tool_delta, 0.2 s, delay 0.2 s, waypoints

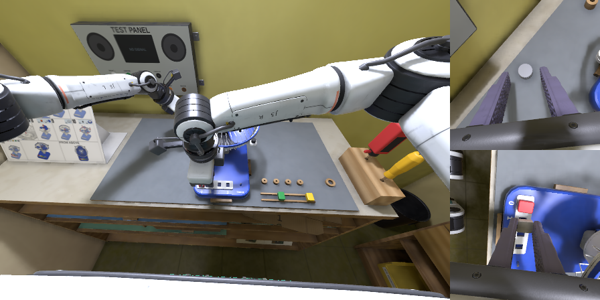R -46 404 233, 1 99 16, 5 -16 99, 25. L -128 414 557, 45 79 41, 67 0 -74, 49. Camera 489, 0 76 65, 100 0 0

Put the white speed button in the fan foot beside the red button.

R499499504500501499475 L500500499
